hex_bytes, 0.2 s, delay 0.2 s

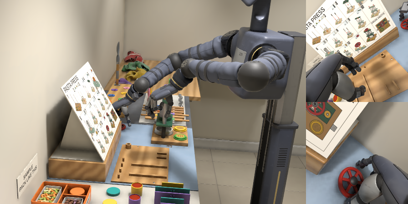R -130 694 1763, 0 100 1, -100 0 6, 96, tips 15 -10 124, 24 102 126, 6 103 125, -10 40 66, -22 39 60. L 55 518 1429, 1 100 0, 100 -1 -6, 35, tips 15 -22 124, 24 -72 126, 7 -72 125, -10 -41 66, -22 -39 59. Base. Camera 1521, 2 31 95, 100 -6 0

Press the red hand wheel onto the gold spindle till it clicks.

8037FF80A80080080000D800800800800800800800800800800800800800800800800800800800800800A19800800800800800800800800800800800800800800800800800800
